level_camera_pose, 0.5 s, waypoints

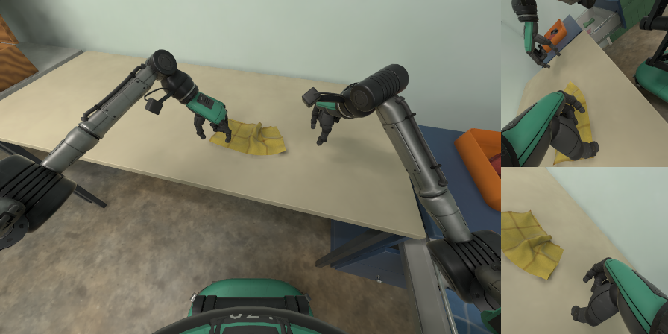R 188 367 384, -1 100 -1, -6 1 100, 32, tips 15 14 124, 15 79 126, 6 43 74, -10 40 65, -22 40 59. L -107 401 398, -5 100 5, -99 -6 15, 39, tips 15 -10 124, 15 -85 125, 6 -44 74, -10 -40 67, -21 -39 60. Base. Head 0 45. Camera 1254, 0 81 58, 100 0 0
R547592346499600499494501600032t500500500i500500500m500500500r500500500l500500500 L473600350495600505401494515039t500500500i500500500m500500500r500500500l500500500 B500500500 E500500

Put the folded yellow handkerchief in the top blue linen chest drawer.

Ri500501500l500500499 L473600349494600505401494514040i501501501r499500500l499500500 B538502481 E502500
